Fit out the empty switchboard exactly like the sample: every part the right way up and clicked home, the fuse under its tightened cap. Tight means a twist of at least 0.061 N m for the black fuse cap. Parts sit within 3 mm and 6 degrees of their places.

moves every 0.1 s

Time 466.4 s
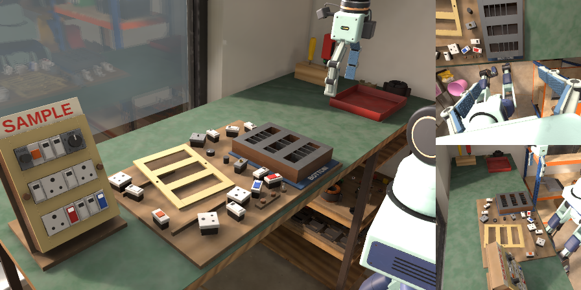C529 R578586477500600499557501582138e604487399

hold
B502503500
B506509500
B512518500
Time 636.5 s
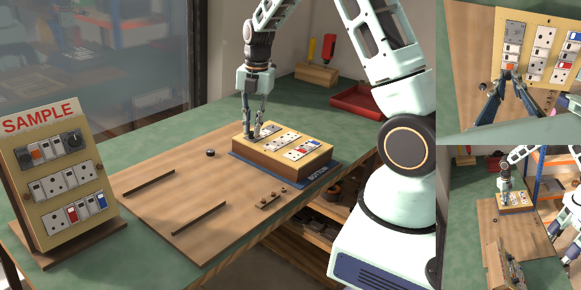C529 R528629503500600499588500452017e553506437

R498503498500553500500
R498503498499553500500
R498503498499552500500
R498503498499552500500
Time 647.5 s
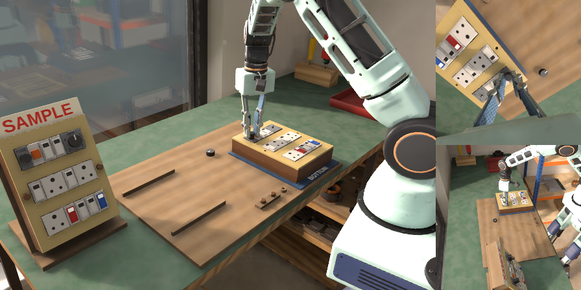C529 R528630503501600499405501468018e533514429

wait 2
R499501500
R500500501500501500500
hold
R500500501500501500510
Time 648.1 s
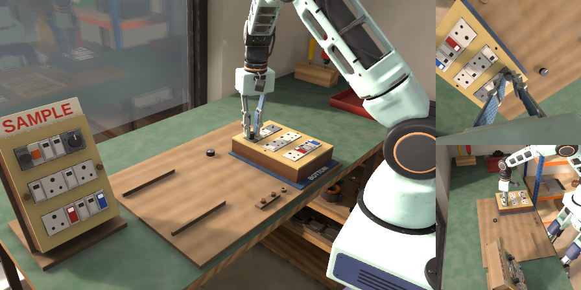C529 R528630503501600499405501469017e533514428

hold
hold
hold
R500499500
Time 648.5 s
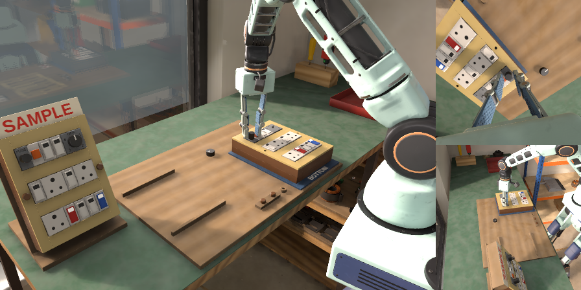C529 R528630503501600499405500470028e533514429

R500497500
R500493500
R499486500500498500500
R496481500500494500510
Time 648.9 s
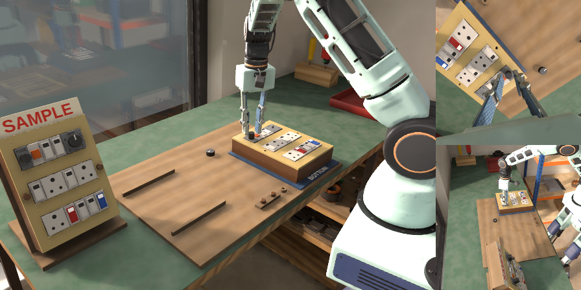C529 R528626503501600499405500469028e534513427

R490484500500484500500
R484489500500474500500
R479495500500465500500
R475499500500458500500
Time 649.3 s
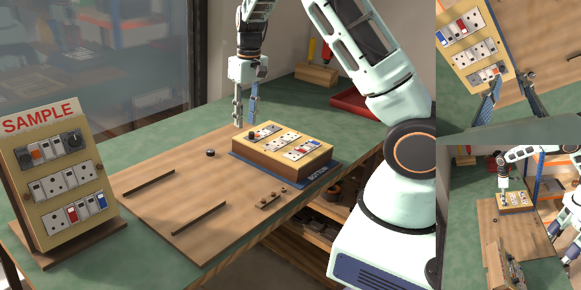C529 R521621503501600499423500436038e536511427

R474502500500456500500
R474502500500455500500
R474502500500455501500
R474502500500456501500
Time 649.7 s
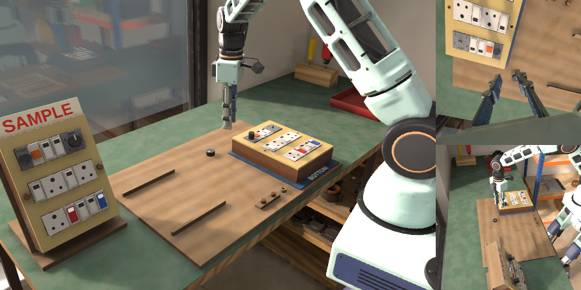C529 R510622503501600500481500402038e536512430

R474502500500457500500
R476504500500460500500
R481511500500469501500
R487518500500478501500
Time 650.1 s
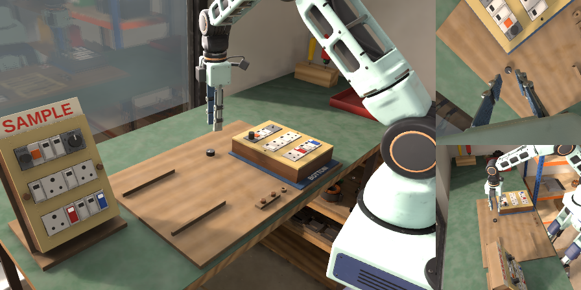C529 R500625503501600500539499408038e535516434

R493523500500488501500
R497526500
R500522500500499500500
R500516500
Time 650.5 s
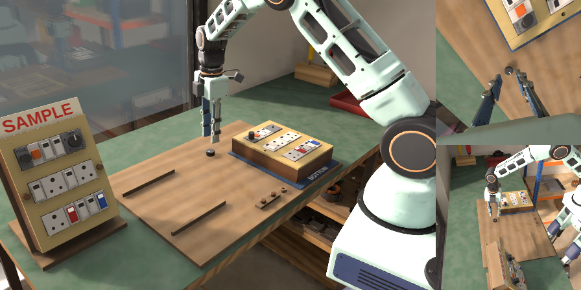C529 R498635504501600499549499413038e533520437

R500509500
hold
hold
hold
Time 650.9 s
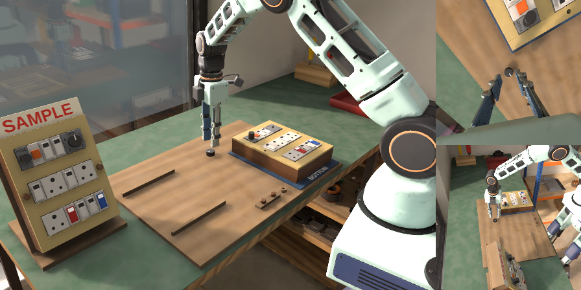C529 R498637504501600500549499413038e532521437

R500500500
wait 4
R500503500
R500506500
R500512500
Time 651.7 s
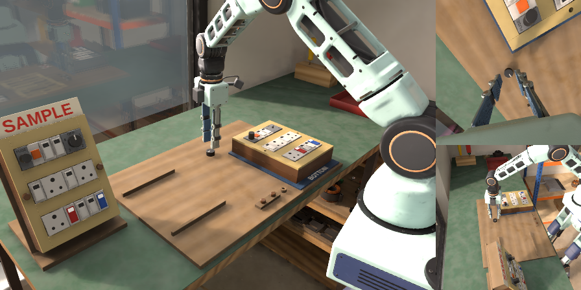C529 R498638503501600500549499413038e532522438

R500516500
R500516500
R500513499
R500508500
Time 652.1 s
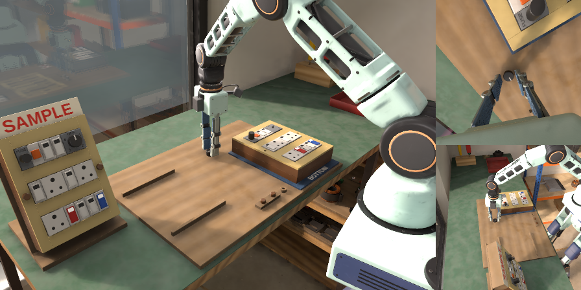C529 R498645503501600500549499413038e530525439

R500504500
hold
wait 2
R500500500500500500479
hold
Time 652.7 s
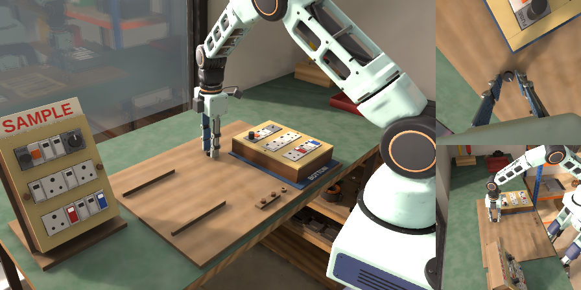C529 R498646503501600500549499413037e530525440

hold
hold
hold
hold
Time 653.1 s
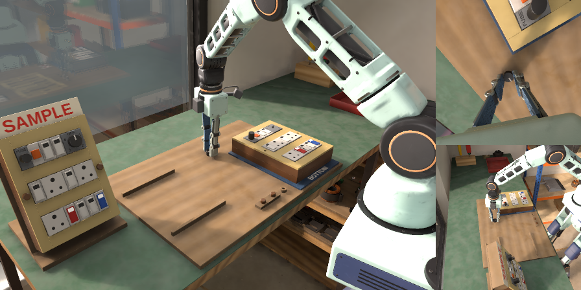C529 R498646503501600500549499413026e530525440

R500498500
R500494500
R500486500
R501475500
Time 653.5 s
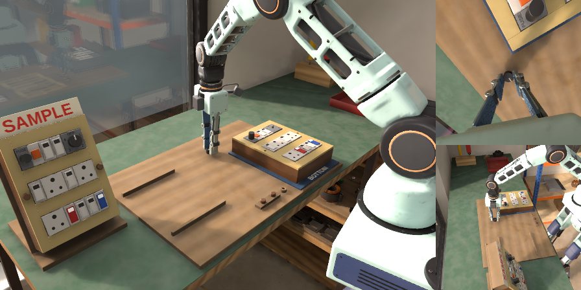C529 R498643503501600500549499413026e531523439

R501467500
R501462500500501500500
R505465502499505500500
R512471505499512500500
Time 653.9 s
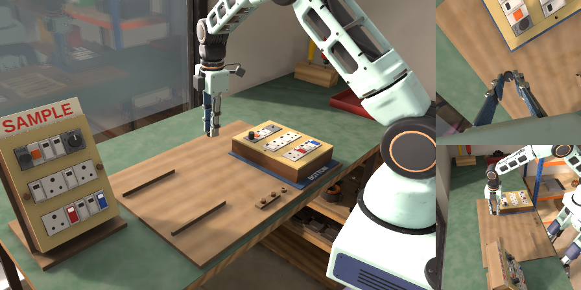C529 R499628503500600500546500411026e535517435

R523481509500522500500
R532492512500532499500
R538499515500538500500
R541502516500540500500
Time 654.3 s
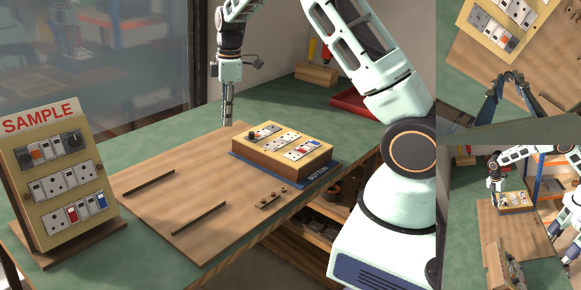C529 R512623508500600500503500400026e538514434

R542502516500542499500
R542502516500542499500
R543503516500542499500
R541502516500540500500
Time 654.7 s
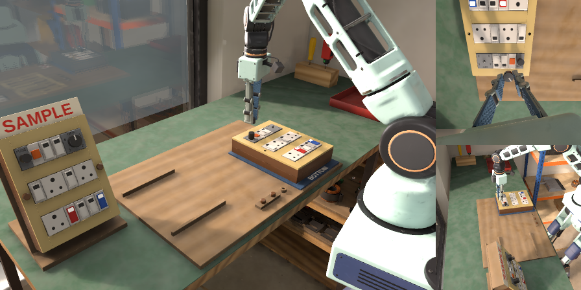C529 R528623514501600499449500414026e540514437

R537503515500537500500
R532506512500532499500
R523507508500523499500
R513508505501513500500
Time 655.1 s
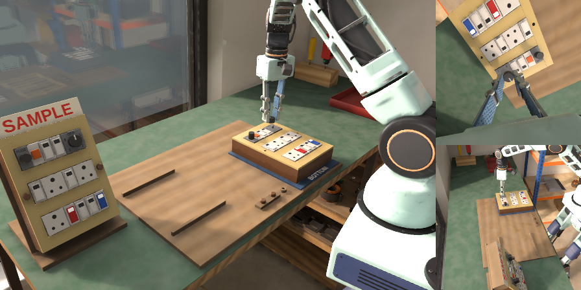C529 R544625520501600499412500452026e540517442

R505507502501505500500
R501504501
hold
R500500500500500500500
